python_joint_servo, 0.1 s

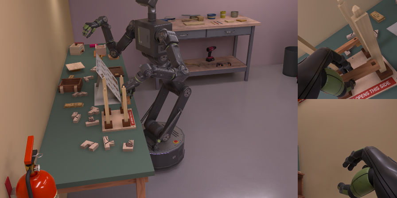R joints 22 32 47 129 72 -97 -34, 408 -390 388, 68 -1 -73, 62 55 57, 36, tips 15 21 124, 24 72 125, 7 73 125, -10 40 66, -21 39 59. L joints 16 52 3 93 74 -75 -21, 484 399 162, 2 -14 -99, -91 42 -8, 16, tips 15 -30 124, 23 -61 126, 6 -61 125, -10 -43 56, -22 -42 51. Torso joints 455. Base. Camera 1251 1843 952, -48 -75 -44, -83 55 -3
right.servo_j([0.388, 0.561, 0.812, 2.246, 1.258, -1.688, -0.599])
right.gripper.move(0.036)
right.move_thumb(0.015, 0.021, 0.124)
right.move_index(0.024, 0.072, 0.125)
right.move_middle(0.007, 0.073, 0.125)
right.move_ring(-0.010, 0.040, 0.066)
right.move_little(-0.021, 0.039, 0.059)
left.servo_j([0.284, 0.911, 0.055, 1.626, 1.300, -1.304, -0.365])
left.gripper.move(0.016)
left.move_thumb(0.015, -0.030, 0.124)
left.move_index(0.023, -0.061, 0.126)
left.move_middle(0.006, -0.061, 0.125)
left.move_ring(-0.010, -0.043, 0.056)
left.move_little(-0.022, -0.042, 0.051)
torso.move(0.455)
base.move(0.000, 0.000, 0.000)

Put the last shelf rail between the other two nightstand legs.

right.servo_j([0.388, 0.561, 0.813, 2.247, 1.259, -1.688, -0.599])
right.move_thumb(0.015, 0.020, 0.124)
right.move_ring(-0.010, 0.040, 0.065)
right.move_little(-0.021, 0.039, 0.060)
left.servo_j([0.319, 0.904, 0.032, 1.596, 1.309, -1.316, -0.398])
left.gripper.move(0.001)
left.move_thumb(0.016, -0.042, 0.121)
left.move_index(0.022, -0.054, 0.124)
left.move_middle(0.006, -0.057, 0.123)
left.move_little(-0.021, -0.042, 0.051)
